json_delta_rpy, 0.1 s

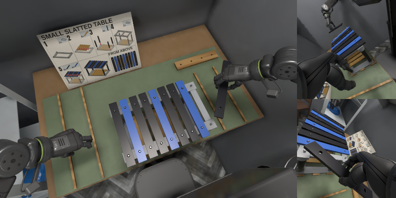R 375 -264 292, 0 0 -100, 61 79 0, 25, tips 13 20 104, 20 57 106, 5 57 105, -8 35 47, -18 34 43. L 342 274 287, 0 2 -100, -16 99 2, 40, tips 13 -13 105, 20 -65 105, 6 -66 105, -9 -33 56, -18 -33 50. Base. Camera 212 102 847, 35 -15 -92, -35 -94 2

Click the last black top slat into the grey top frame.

{"right": {"position": {"x": -3.4, "y": 14.4, "z": -3.2}, "rotation": {"roll": 0.1, "pitch": -0.1, "yaw": 6.7}, "grip": 0.12}, "left": {"position": {"x": -0.8, "y": 3.8, "z": 0.6}, "rotation": {"roll": -0.3, "pitch": 0.0, "yaw": 0.6}}}
